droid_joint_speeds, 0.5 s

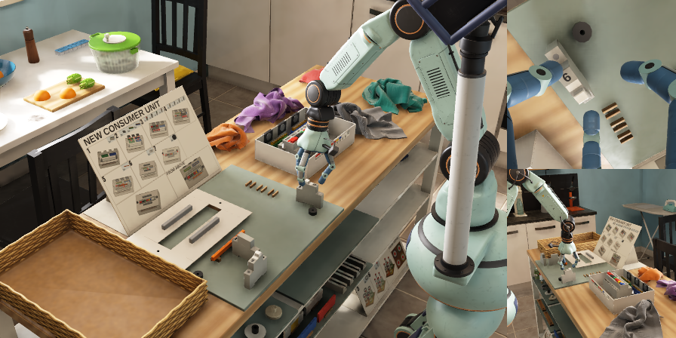R joints -2 18 121 24 38 -52, 392 79 110, -2 25 -97, 82 55 13, 59, tips 0 -38 147, 32 19 146, -32 19 147. Torso joints 301. Base. Camera -331 1342 1074, 49 -68 -54, -81 -59 0

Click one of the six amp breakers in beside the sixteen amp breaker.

[0.00, 0.13, 0.03, 0.09, -0.14, -0.11, 0.75, 0.000, 0.019, -0.001, -0.021, -0.014, -0.001, 0.017, -0.010, 0.000, 0.000, 0.000, 0.000, 0.000]
